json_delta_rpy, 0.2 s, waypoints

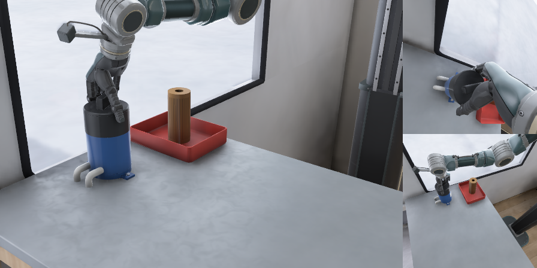R 586 -377 946, 6 23 -97, -28 -93 -24, 96, tips 16 -12 123, 21 102 125, 4 102 125, -13 101 121, -28 103 103. Base. Camera 1201 313 1298, -74 -54 -40, -60 80 2

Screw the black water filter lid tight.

{"arm": {"position": {"x": 0.1, "y": -0.5, "z": 0.0}, "rotation": {"roll": -0.2, "pitch": -0.1, "yaw": -2.2}, "grip": 0.99, "thumb": {"thumb_x": -0.3, "thumb_y": -0.8, "thumb_z": -0.6}, "index": {"index_x": 0.0, "index_y": -6.1, "index_z": 0.1}, "middle": {"middle_x": 0.0, "middle_y": -6.2, "middle_z": 0.5}, "ring": {"ring_x": 0.0, "ring_y": -5.0, "ring_z": 0.0}, "little": {"little_x": -0.1, "little_y": -2.0, "little_z": 1.2}}, "base": {"forward": 0.0, "left": -0.1, "turn_left": 0.0}}
